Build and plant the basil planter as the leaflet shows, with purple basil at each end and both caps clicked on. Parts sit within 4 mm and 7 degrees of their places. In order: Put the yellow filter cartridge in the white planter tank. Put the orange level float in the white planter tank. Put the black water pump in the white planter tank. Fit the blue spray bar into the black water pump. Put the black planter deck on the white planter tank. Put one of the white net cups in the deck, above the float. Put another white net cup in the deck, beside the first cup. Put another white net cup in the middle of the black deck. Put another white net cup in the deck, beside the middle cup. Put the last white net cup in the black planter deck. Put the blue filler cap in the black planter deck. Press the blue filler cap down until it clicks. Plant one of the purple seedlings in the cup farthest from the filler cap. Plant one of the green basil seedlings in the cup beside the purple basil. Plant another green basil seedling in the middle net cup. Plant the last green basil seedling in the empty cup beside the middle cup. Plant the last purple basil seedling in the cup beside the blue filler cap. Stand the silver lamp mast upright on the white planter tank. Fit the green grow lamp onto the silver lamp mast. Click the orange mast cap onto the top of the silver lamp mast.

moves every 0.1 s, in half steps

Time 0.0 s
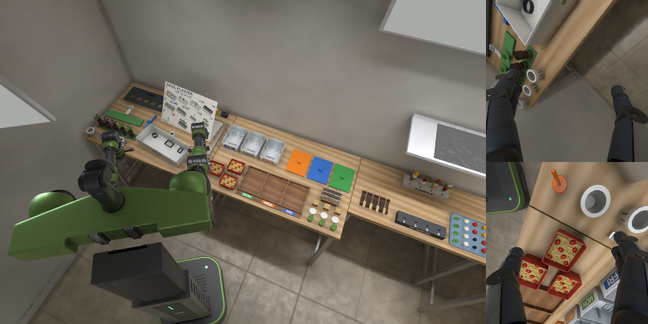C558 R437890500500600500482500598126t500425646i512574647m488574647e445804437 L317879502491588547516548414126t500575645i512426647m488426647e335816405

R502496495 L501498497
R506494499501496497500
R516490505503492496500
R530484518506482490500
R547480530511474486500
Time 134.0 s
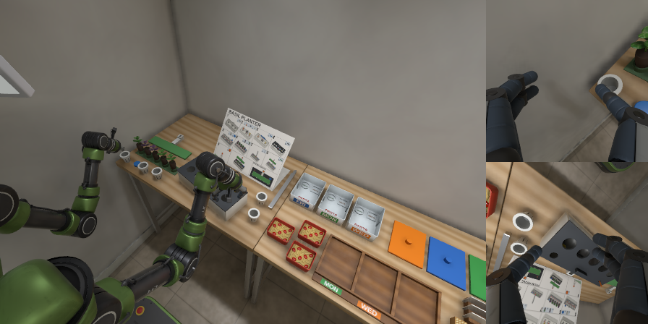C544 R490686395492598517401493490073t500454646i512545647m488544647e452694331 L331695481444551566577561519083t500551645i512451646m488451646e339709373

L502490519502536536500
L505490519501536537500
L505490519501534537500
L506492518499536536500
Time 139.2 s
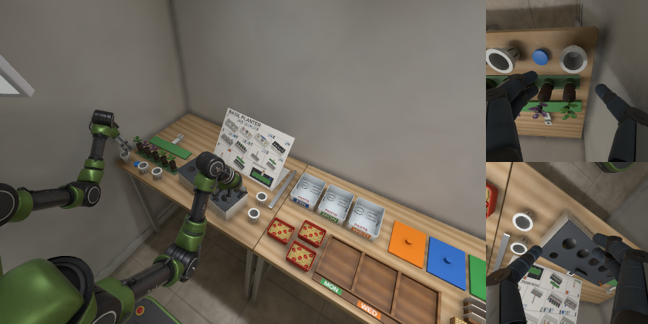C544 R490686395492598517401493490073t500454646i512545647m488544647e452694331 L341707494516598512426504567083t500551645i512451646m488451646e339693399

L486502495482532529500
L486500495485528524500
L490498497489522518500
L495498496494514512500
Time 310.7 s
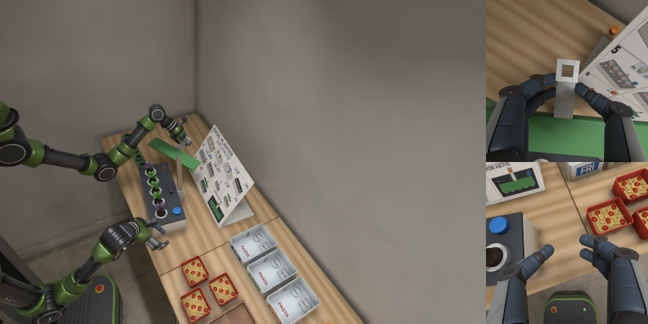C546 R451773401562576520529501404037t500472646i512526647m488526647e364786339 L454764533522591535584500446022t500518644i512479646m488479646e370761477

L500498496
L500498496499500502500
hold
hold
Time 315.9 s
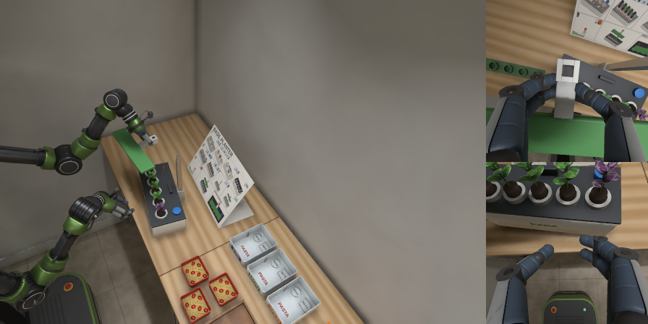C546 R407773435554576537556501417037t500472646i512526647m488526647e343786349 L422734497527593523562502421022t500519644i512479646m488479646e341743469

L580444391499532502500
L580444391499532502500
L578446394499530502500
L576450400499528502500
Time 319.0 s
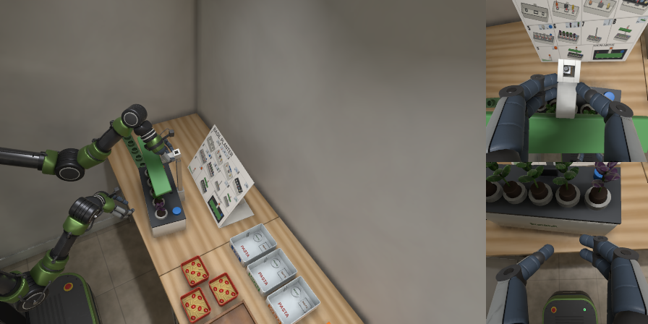C546 R407773435553576537556501417037t500472646i512526647m488526647e343786349 L450728472539585536541519411022t500520645i512481645m488481645e355731451

L502500513
L503498515497500501500
L502496513491500504500
L500496509485500508500
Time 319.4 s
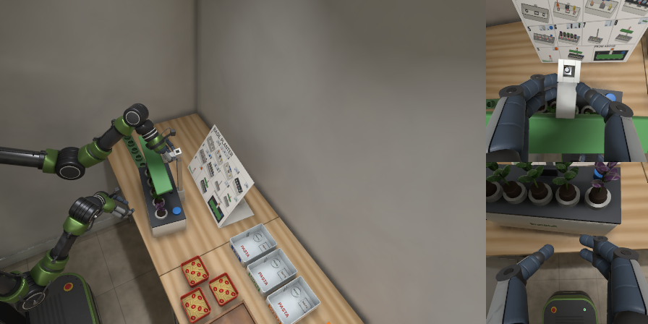C546 R407773435553576537556501417037t500472646i512526647m488526647e343786349 L451728474538586535541518410022t500520645i512481645m488481645e355729452

L499496506477500510500
L499498506471500512500
L497502501471498512500
L495506497475498509500
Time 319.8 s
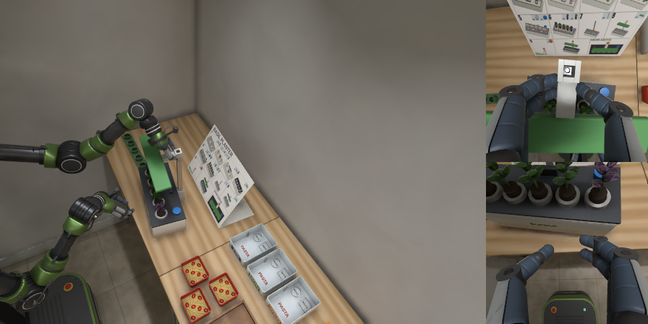C546 R407773435553576537556501417037t500472646i512526647m488526647e343786349 L451728475533592523540508409022t500520645i512481645m488481645e356724456

L494506494483500507500
hold
hold
hold
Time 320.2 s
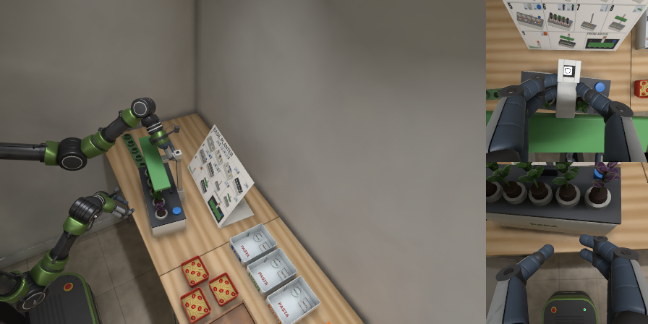C546 R407773435553576537556501417037t500472646i512526647m488526647e343786349 L450729474531594516540503408022t500520645i512481645m488481645e356722458

hold
L498510499
L498522499
L498532499
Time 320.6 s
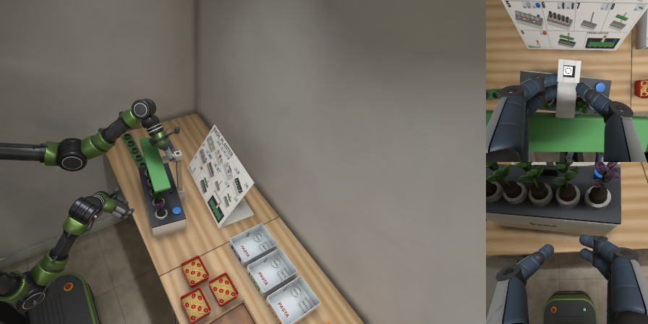C546 R407773435553576537556501417037t500472646i512526647m488526647e343786349 L450731474531594516540502408022t500520645i512481645m488481645e356723458

L498530499
L496526498
hold
hold
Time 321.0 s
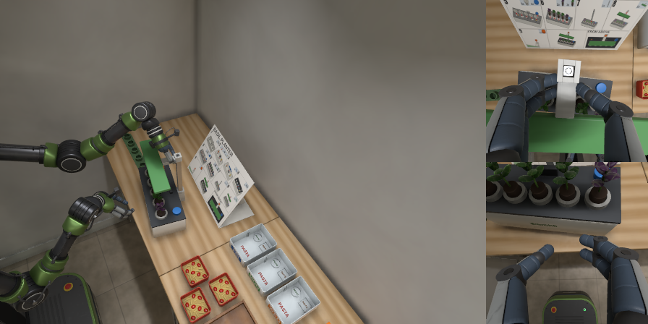C546 R407773435554576537556501417037t500472646i512526647m488526647e343786349 L450734474531594516540502408022t500520645i512481645m488481645e356725457

hold
hold
hold
Lt500487495i500511497m500511496
L500504500t500499500i500501500m500501500
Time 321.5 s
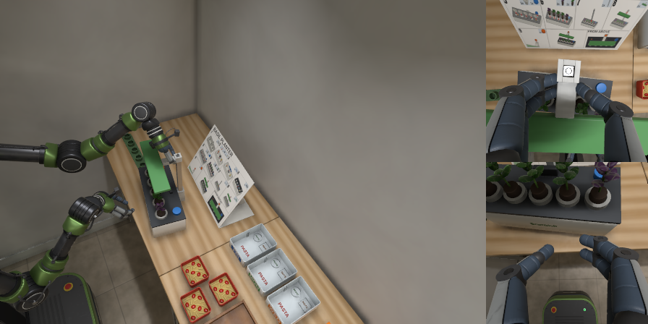C546 R407773435554576537556501417037t500472646i512526647m488526647e343786349 L450734474531594516540502408023t500520645i512480645m488480645e355726457

Lt500502500i500499500m500499500
R500496500 L498498499t500503500i500498500m500498500
R505480498504502497500 L498488499t500503500i500497500m500497500
R514458499506502494500 L496474498t500503500i500496500m500496500
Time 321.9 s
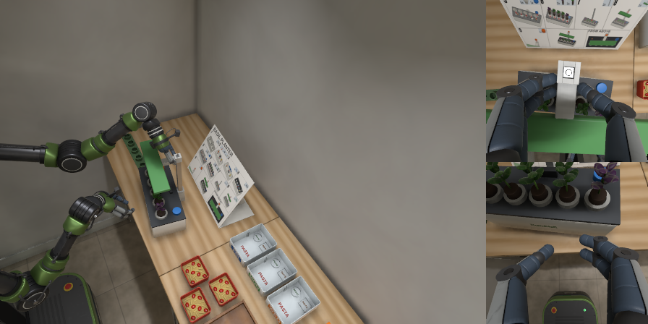C546 R408772435554575537556501417037t500472646i512526647m488526647e343786350 L451734474531594516540502408029t500524645i512477645m488477646e356725457

R527426496510504489500 L496454498503500495500t500503500
R537400495514506487500 L491438495506500489500t500503500
R543378491517508484500 L481418488512500481500t500503500i500498501m500498500
R545366488518508483500 L467406481516500474500
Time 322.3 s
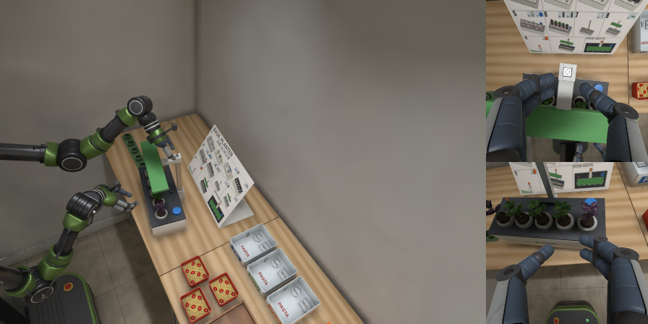C546 R414757434560569541553504415037t500472646i512526647m488526647e348784354 L449724473536591519540503408036t500527645i512474646m488474646e356724457

R546362486519508481500 L449414468519500472500i500498501
R543360482517508480500 L436430459519500472500m500499501
R542360479518510478500 L436452459516500474500
R542358477518510478500 L443472466513500480500
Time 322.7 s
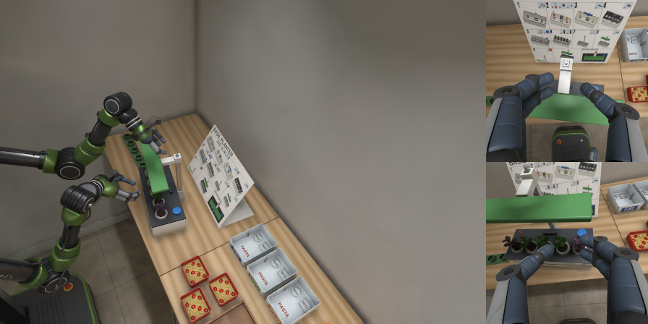C546 R422735431569557544550507414037t500472646i512526647m488526647e359779362 L441713468550582528541506409038t500528645i512473646m488473647e354732453

R540358476518510478500 L462486478
R536358474517508480500
R536358471516508479500
R532358469516508479500
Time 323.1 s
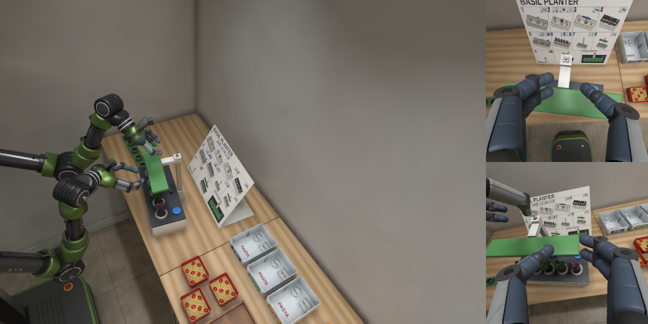C546 R428712427577545546547509412037t500472646i512526647m488526647e371771369 L438712466553580530541507409038t500528645i512473646m488473647e352736452

R529358466516510479500
R526358464517510477500
R523358460515510476500
R521358461515510476500
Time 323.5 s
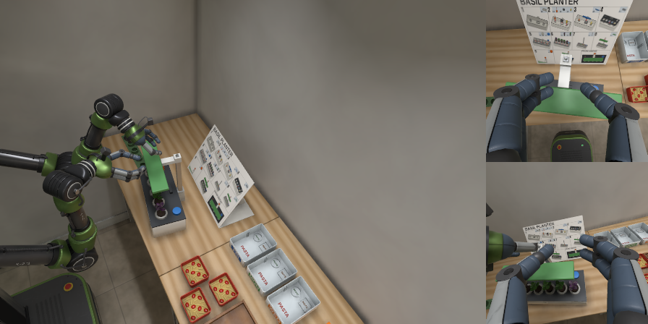C546 R433689422584531545544511411037t500472646i512526647m488526647e383761374 L438712466553580530541507409038t500528645i512473646m488473647e352736452

R520358458514510478500
R518358457512508477500
R514358456512508477500
R511358454513510475500
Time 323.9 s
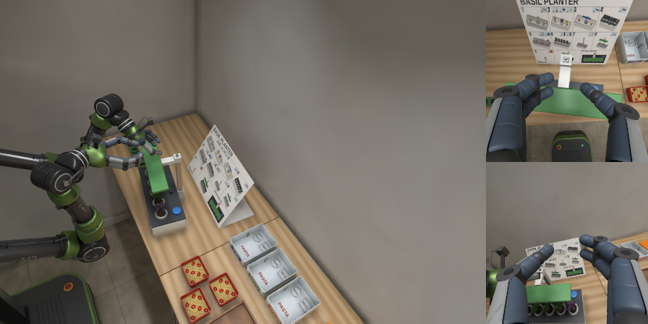C546 R436667415589518542541512410037t500472646i512526647m488526647e395747377 L438712466553580530541507409038t500528645i512473646m488473647e352736452

R507358452513510475500
R503360452513510475500
R501360451511510474500
R498360449511510474500
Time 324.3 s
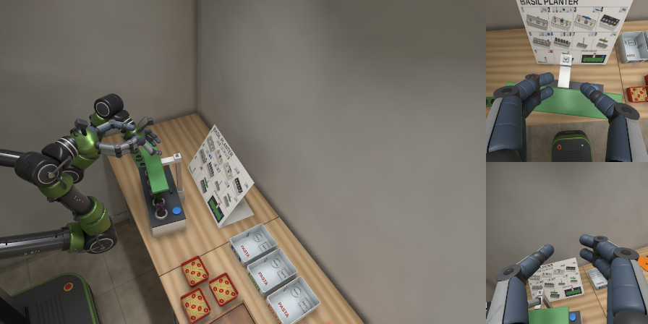C546 R438645407592503538537513408037t500472646i512526647m488526647e405731378 L438712466553580530541507409038t500528645i512473646m488473647e352736452

R496360448511510474500
R492360446511510474500
R489364449511510474500
R486370450510510473500
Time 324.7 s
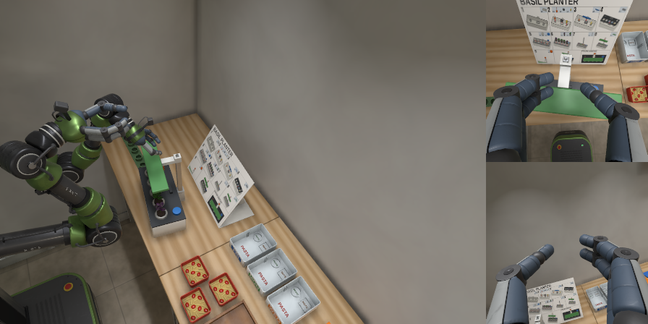C546 R437623399594488533534514407037t500472646i512526647m488526647e413715375 L438712466553580530541507409038t500528645i512473646m488473647e352736452

R484392458508508477500
R486414466507506483500
R489446478504504488500
hold
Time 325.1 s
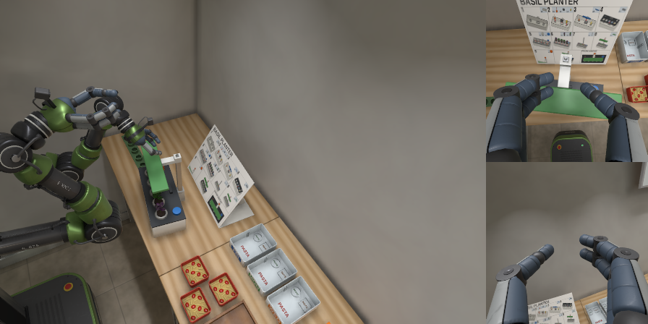C546 R436610394593479529532514406037t500472646i512526647m488526647e416704373 L438712466553580530541507409038t500528645i512473646m488473647e352736452

hold
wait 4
R495498502
R494498503
hold
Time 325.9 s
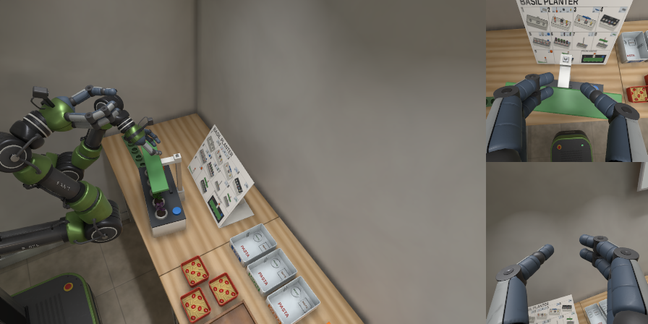C546 R436609394593478529532513406037t500472646i512526647m488526647e416703373 L438712466553580530541507409038t500528645i512473646m488473647e352736452

hold
hold
hold
B501499501
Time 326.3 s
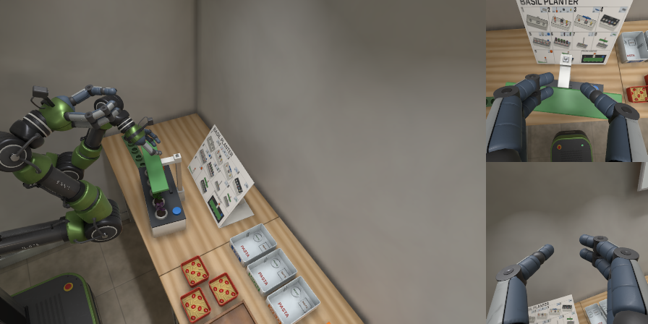C546 R435609394593478529532513406037t500472646i512526647m488526647e416703373 L438712466553580530541507409038t500528645i512473646m488473647e352736452

B506497506
B514495512
B522492519
B529489526
